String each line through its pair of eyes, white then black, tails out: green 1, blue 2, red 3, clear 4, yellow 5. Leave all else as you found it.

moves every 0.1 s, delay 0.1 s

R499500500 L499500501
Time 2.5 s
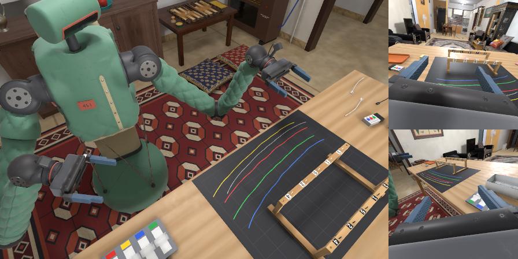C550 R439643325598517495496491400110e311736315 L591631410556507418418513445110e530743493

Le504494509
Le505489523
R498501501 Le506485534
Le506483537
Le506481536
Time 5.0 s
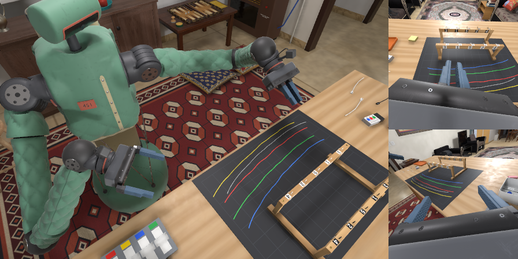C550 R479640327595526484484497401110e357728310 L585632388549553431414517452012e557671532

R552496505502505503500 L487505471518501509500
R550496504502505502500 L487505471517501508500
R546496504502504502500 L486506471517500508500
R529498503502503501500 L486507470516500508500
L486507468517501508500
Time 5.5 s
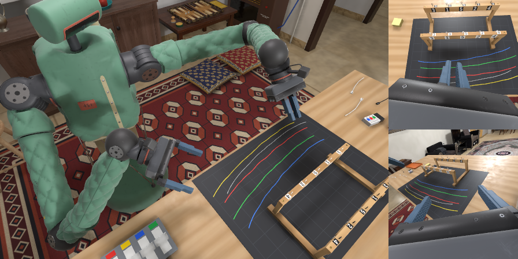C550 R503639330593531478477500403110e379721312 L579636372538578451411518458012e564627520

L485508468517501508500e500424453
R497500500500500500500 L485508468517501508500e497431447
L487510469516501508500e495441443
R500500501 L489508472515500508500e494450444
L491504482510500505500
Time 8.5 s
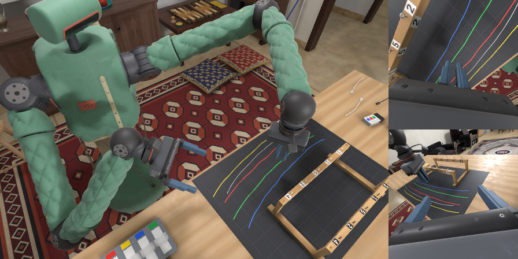C550 R503639329592531478477500403110e380721312 L571664356503600493415507551012e566599486

L498517502505517501500e503505486
L498516502505517502500
L498515503505517502500
L499509502503511501500
hold
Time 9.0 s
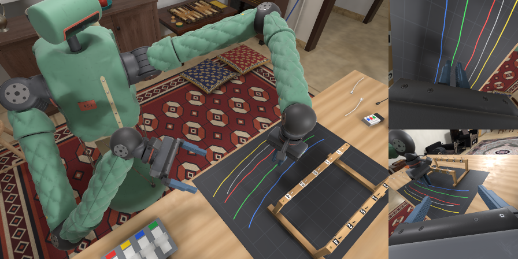C550 R503639329592531478477500403110e380721312 L570671357499600500432499574012e567601482

hold
hold
hold
L498509500
L498517500500500499500
L498522501
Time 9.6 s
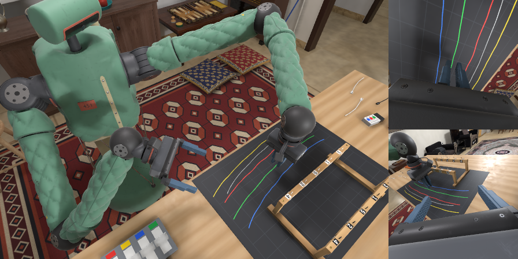C550 R503639329593531478477500403110e380721312 L570675357500600501432499574012e567601482

L499519501499500499500
L499515501
L499510501
L499506500
hold
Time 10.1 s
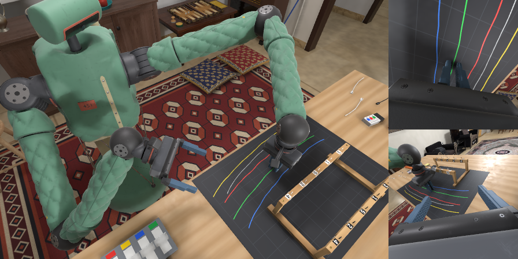C550 R503639329593531478477500403110e380721312 L570681357500600500432500574012e568603481

hold
hold
L499501500500500500488
hold
hold
hold
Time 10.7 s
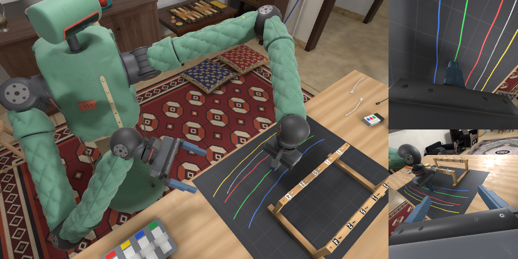C550 R503639329593531478477500403110e380721312 L570681357500600500433500574000e568603481

L498498501
L498492502e501501498
L495484506500498500500
L490477513499494500500
L486472521498490500500
L485472529498485500500
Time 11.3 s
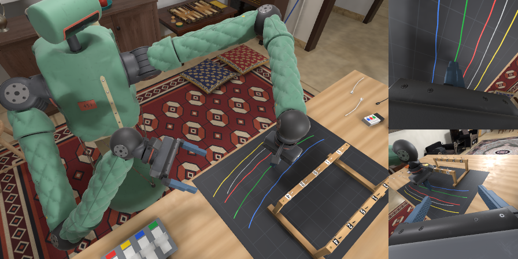C550 R503639329593531478477500403110e380721312 L568675360500600499429501570000e568603488

L487472534498482500500
L491474535499481500500e498515533
L495474535499481501500e499521532
L497474535498481501500
L498476536498481501500
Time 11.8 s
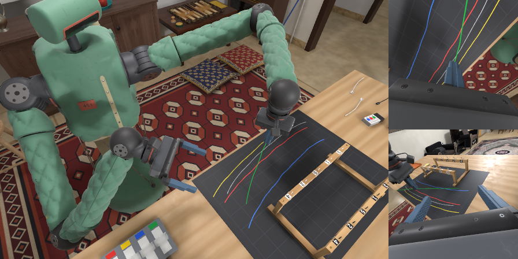C550 R503639329593531478477500403110e379721312 L563660377501600495410503544000e566614508

L499480535498481500500
L499485531499481500500
L499490527499480500500
L499495524499481501500
L499497522498481501500
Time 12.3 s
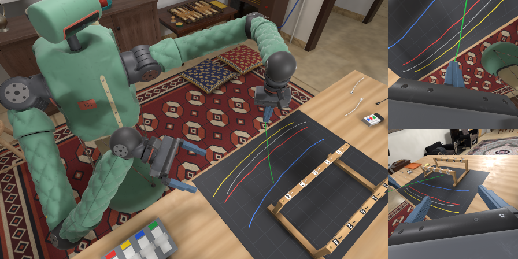C550 R503639329593531478477500403110e379721312 L563652392502600492401503511000e565629520

L499499522498481500500
L499500521498481500500
L499501521498481500500
L500502522498480500500
L500503520498481500500
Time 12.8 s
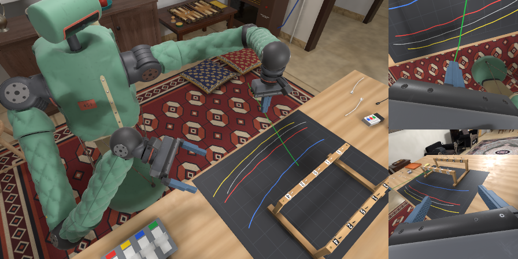C550 R503639329593531478477500403110e379721312 L563652403505599489403502477000e563647527

L501504517498483501500
L504506510499486501500
L507507502499489500500
L508507494500493500500
L508506491
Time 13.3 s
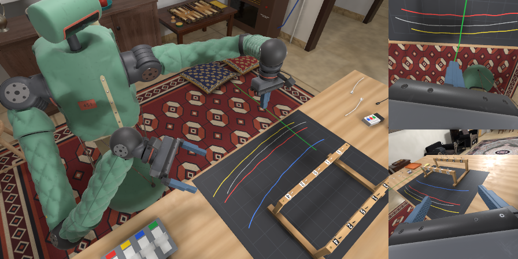C550 R503639329592531478477500403110e379721312 L566655408507599487412500453000e562655529

L506504492
L502502496500500499500
hold
hold
hold
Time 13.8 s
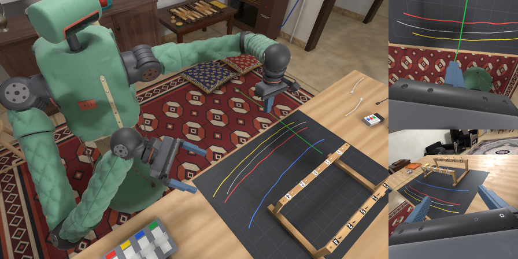C550 R503639329593531478477500403110e379721312 L568656406508599488413501452000e562652528

L501500499
L503500497
L505500494
L507500493
L507500493
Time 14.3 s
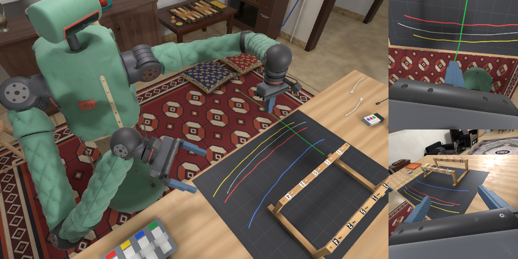C550 R503639329592531478477500403110e379721312 L570656404508599488412501452000e563648527

L506501494
L505500494
L504500494
L505500493
L507501490
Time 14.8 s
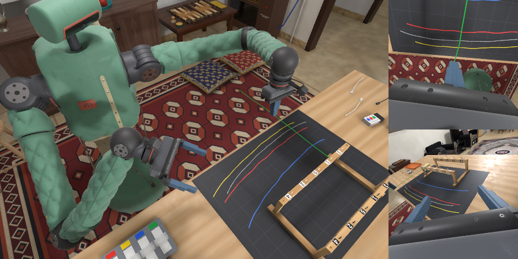C550 R503639329593531478477500403110e379721312 L574656400507599488412501452000e563644526

L512501485
L515501480499500500500
L518500475e504462482
L519500472499499500500e504460478
L520500470e504458472
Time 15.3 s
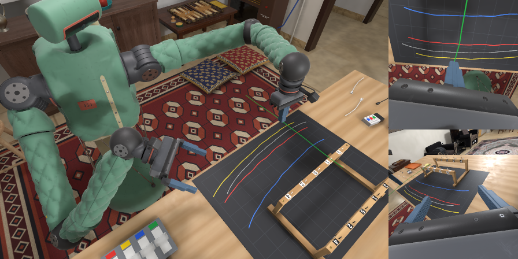C550 R503639329592531478477500403110e379721312 L582657391507599487413500452000e565628519

L518499470e503459471
L516499472e503465470
L514498475
L510499482
R499500501 L507499488
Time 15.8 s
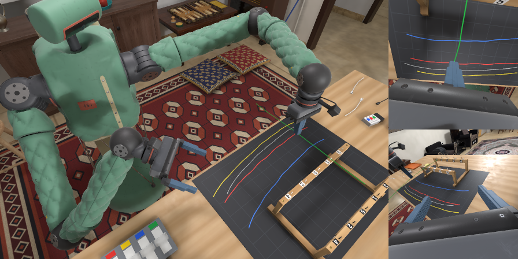C550 R503639329592531478477500403110e379721312 L591657376507599487413500451000e566613507

L503500495
hold
hold
hold
hold
hold
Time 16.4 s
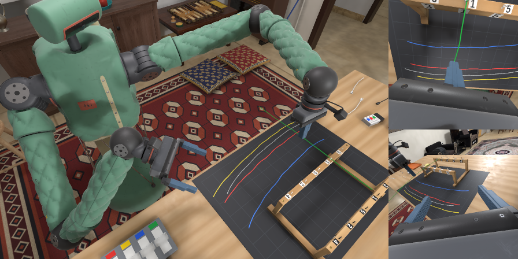C550 R503639329592531478477500403110e379721312 L593656374507599487413500451000e566612506

L498499501
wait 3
L500500500
L501500499
L502500497
L503500496
L503501495
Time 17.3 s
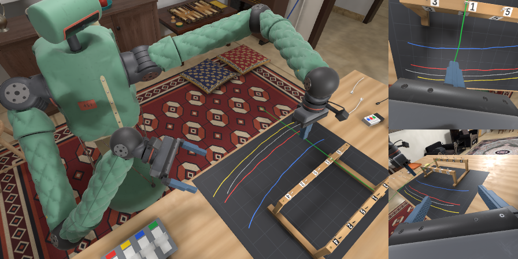C550 R503639329593531478477500403110e379721312 L594656373507599487413500451000e566610504

L503501495
L503500495
L503499495
L504498492501499500500
L506498487501498501500
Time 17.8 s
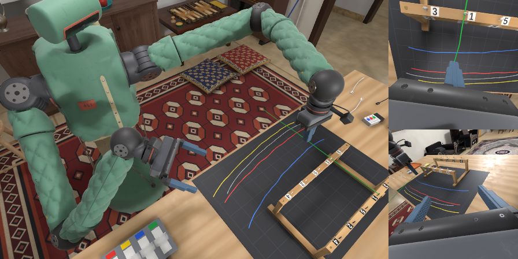C550 R503639329592531478477500403110e379721312 L596657370507599488413500451000e566607501

L509497480501497501500
L512497475502497501500
L515496473502497501500e499479456
L515497474502497501500e499484457
L512498480502497501500e499489465
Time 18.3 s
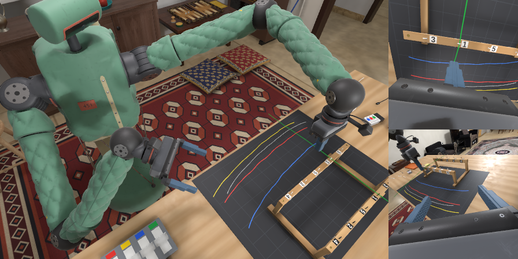C550 R503639329592531478477500403110e380721312 L603655358505599491416500446000e566598485

L507497486
L503498493
hold
hold
hold
L498500501500500500516
